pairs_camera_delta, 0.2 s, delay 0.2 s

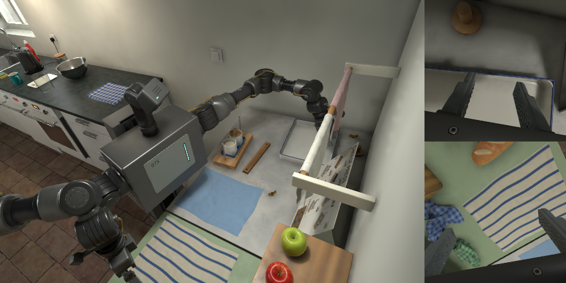R -227 348 714, 15 74 66, -57 -48 67, 110. L 594 -5 1276, 49 79 36, -56 61 -57, 51. Base. Camera 1026, -14 -74 -66

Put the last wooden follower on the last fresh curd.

R: position x=+0 y=+0 z=+0 | L: position x=+64 y=-19 z=-2 rotation rx=-3.6 ry=-0.1 rz=-7.4 grip=+3
